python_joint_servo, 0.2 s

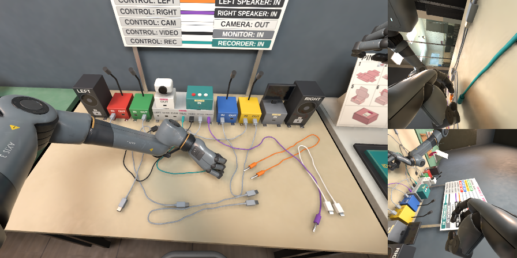R joints 10 58 35 98 -83 78 100, 527 -408 393, 72 -5 -69, 31 91 26, 8, tips 17 29 107, 25 64 108, 6 44 75, -13 41 66. L joints 73 40 -112 89 5 41 -2, 438 -95 26, 21 -71 -67, 87 45 -20, 10, tips 17 -28 108, 26 -65 109, 6 -43 75, -13 -40 67. Torso joints 629. Base. Head 0 50. Camera 127 0 600, 64 0 -77, 0 -100 0
right.servo_j([0.168, 1.019, 0.613, 1.707, -1.456, 1.361, 1.754])
right.gripper.move(0.008)
right.move_thumb(0.017, 0.029, 0.107)
right.move_index(0.025, 0.064, 0.108)
right.move_middle(0.006, 0.044, 0.075)
right.move_ring(-0.013, 0.041, 0.066)
left.servo_j([1.281, 0.698, -1.956, 1.548, 0.079, 0.711, -0.031])
left.gripper.move(0.010)
left.move_thumb(0.017, -0.028, 0.108)
left.move_index(0.026, -0.065, 0.109)
left.move_middle(0.006, -0.043, 0.075)
left.move_ring(-0.013, -0.040, 0.067)
torso.move(0.629)
base.move(0.000, 0.000, 0.000)
head.move(-0.001, 0.874)

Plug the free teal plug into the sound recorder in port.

right.gripper.move(0.009)
right.move_index(0.025, 0.064, 0.109)
right.move_middle(0.006, 0.044, 0.074)
left.servo_j([1.252, 0.670, -1.956, 1.510, 0.079, 0.711, -0.049])
left.move_index(0.025, -0.065, 0.109)
